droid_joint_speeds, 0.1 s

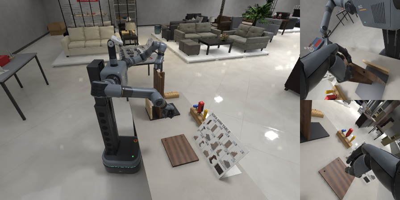R joints 9 116 -16 123 119 -35 -16, 499 -342 1064, 1 -1 -100, 80 60 0, 10, tips 17 33 123, 25 60 125, 6 60 125, -14 61 121. L joints 51 71 -12 121 129 -96 -35, 413 156 1217, -1 1 -100, 26 97 0, 0, tips 17 -34 108, 25 -56 108, 6 -44 68, -13 -41 60. Torso joints 701. Base. Camera 433 -1232 1799, -6 83 -56, 100 6 -1

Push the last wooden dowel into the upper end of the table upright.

[-0.01, -0.01, 0.02, 0.01, -0.04, -0.01, 0.04, 0.89, 0.000, 0.000, 0.000, 0.000, 0.000, 0.000, 0.000, 0.000, 0.000, 0.000, 0.000, 0.000, -0.17, 0.03, 0.23, -0.18, 0.17, 0.01, -0.19, 0.93, 0.000, 0.017, -0.008, 0.001, -0.027, 0.000, 0.000, 0.000, 0.034, 0.001, 0.010, 0.034, 0.000, 0.000, 0.000, 0.00]
